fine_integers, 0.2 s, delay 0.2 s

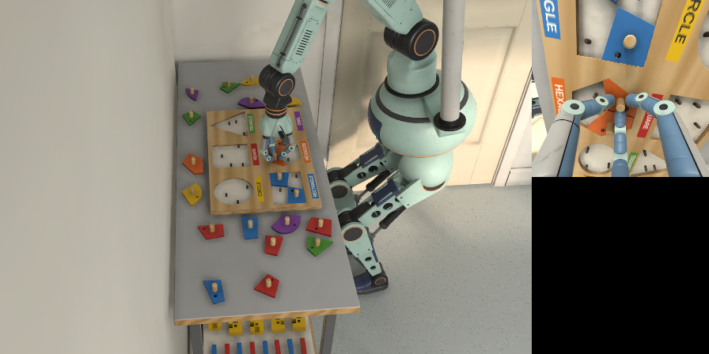R 381 199 787, 0 0 -100, 94 -35 0, 19, tips 0 -18 146, 15 8 146, -15 9 147. Base. Camera 568 1567 1952, -9 -74 -67, -99 11 1
38092,19907,78737,-25811,-17879,-54,1890,0,-1768,14622,1528,846,14649,-1494,853,14658,0,0,0

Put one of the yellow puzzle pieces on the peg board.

38108,19703,81466,-25893,-17760,-66,2949,0,-2277,14622,1932,1150,14650,-1995,1156,14658,-8,7,1
